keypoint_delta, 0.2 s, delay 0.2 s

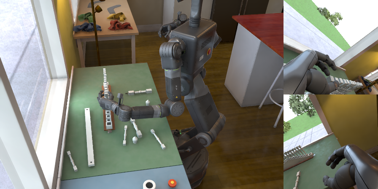R 169 815 1890, -32 50 -81, -93 0 37, 24, tips 15 27 124, 24 66 125, 6 66 125, -10 40 66, -22 39 59. L -218 903 1236, -11 6 99, 99 -1 11, 22, tips 17 -28 124, 28 -66 125, 2 -64 125, -10 -40 61, -22 -40 54. Base. Camera 1893, 0 59 80, 100 0 0

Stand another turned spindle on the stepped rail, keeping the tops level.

R500500500504500498495500501t501499500i500500500m500500500r500500500l500500499 L505477503481500497517500501t498491500i496511500m504508501r500501506l501501505
